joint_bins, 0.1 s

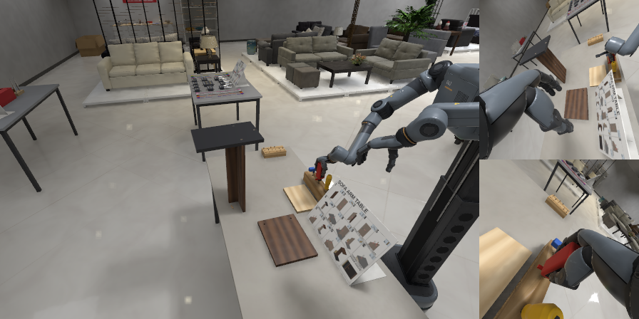R joints 43 18 -84 56 26 -79 135, 566 -152 886, -1 -1 -100, 42 -91 1, 35, tips 15 20 123, 26 71 125, 6 72 125, -14 64 121. L joints 59 115 -65 129 111 -38 -10, 489 338 1290, -1 0 -100, -82 57 1, 72, tips 16 -2 124, 28 -91 125, 6 -91 125, -17 -91 121. Torso joints 923. Base. Camera 845 1133 1799, 14 -82 -56, -99 -16 -1

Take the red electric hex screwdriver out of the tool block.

128 131 130 134 127 124 128 55 128 128 128 128 128 128 128 128 128 128 128 128 128 128 128 128 128 128 128 192 128 128 128 128 128 128 128 128 128 128 128 128 128 128 128 128
